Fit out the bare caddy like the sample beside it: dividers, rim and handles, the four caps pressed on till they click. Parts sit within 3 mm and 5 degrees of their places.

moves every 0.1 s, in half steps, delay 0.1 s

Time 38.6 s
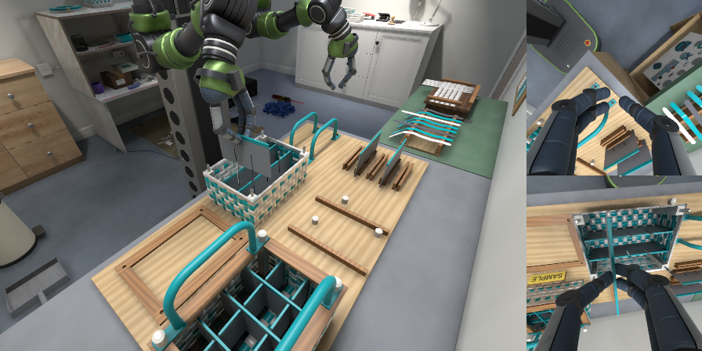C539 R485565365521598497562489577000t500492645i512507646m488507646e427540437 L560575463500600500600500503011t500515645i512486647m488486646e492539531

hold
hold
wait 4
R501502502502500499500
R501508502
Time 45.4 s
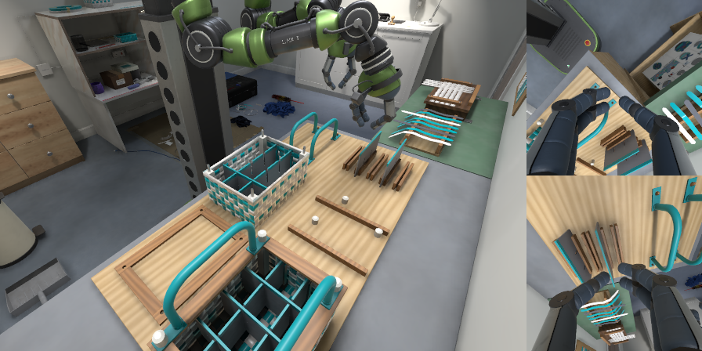C539 R567577398511596525429491570011t500485645i512514647m488514647e466532423 L560575463500600500600500503011t500515645i512486647m488486646e492539531

R512542504501492497500
R498528501
R497512499
R498506501
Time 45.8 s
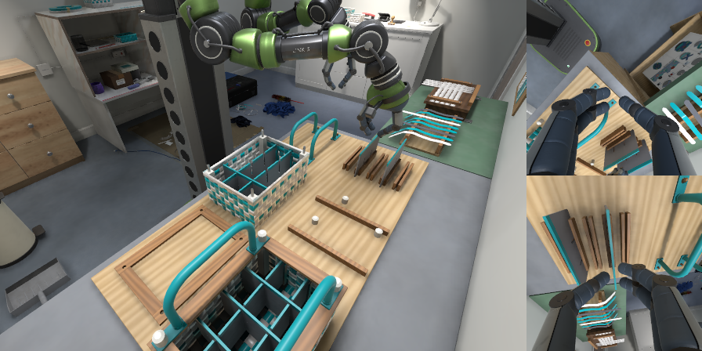C539 R573584400510596527423491563011t500485645i512514647m488514647e470530422 L560575463500600500600500503011t500515645i512486647m488486646e492539531

R498502501
hold
hold
hold
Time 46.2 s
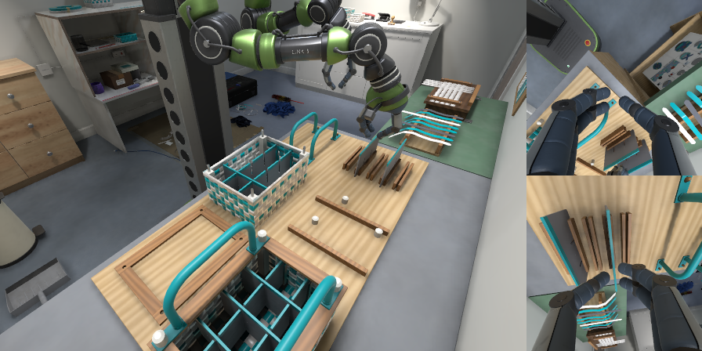C539 R573585400511596527423491563011t500485645i512514647m488514647e470530422 L559575463500600500600500503011t500515645i512486647m488486646e492539531

hold
hold
R496498499
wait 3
R496518501
R494536502
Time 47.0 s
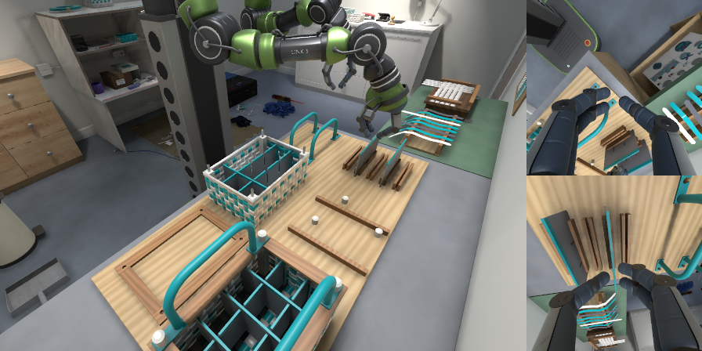C539 R572585400511596527423491563011t500485645i512514647m488514647e470530422 L560575463500600500600500503011t500515645i512486647m488486646e492539531

R494546502
R496540501
R498524501
hold
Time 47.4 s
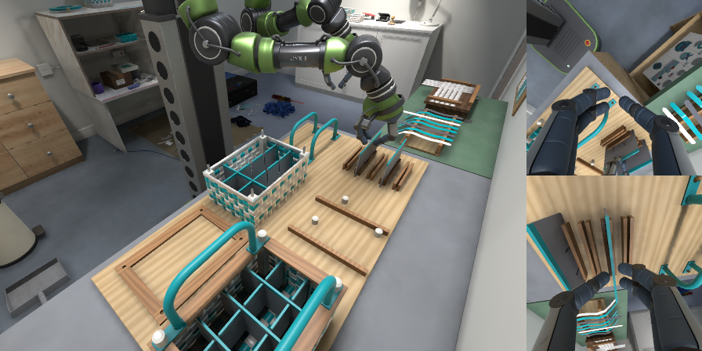C539 R572592400510596527423491563011t500485645i512514647m488514647e470531422 L560575463500600500600500503011t500515645i512486647m488486646e492539531

hold
hold
Rt500503501i500496500m500496500
Rt500504501i500495500m500495500
Ri500495500m500495500
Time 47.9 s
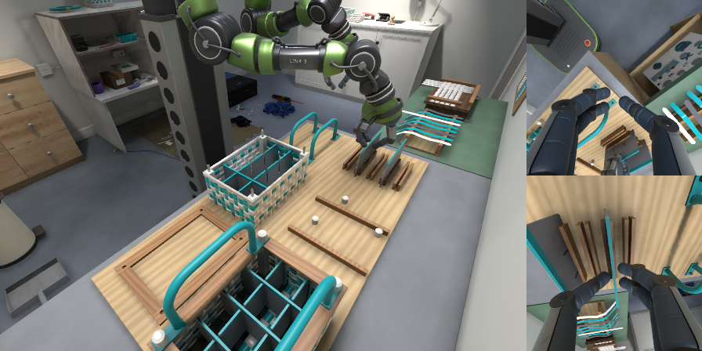C539 R572593400511596527423491563009t500486645i512513647m488513647e470531422 L559575463500600500600500503011t500515645i512486647m488486646e492539531

Rt500505500i500495500m500495500
Rt500506500i500495500m500495500
Rt500502499i500499499m500499499
Rt500507496i500495497m500495497
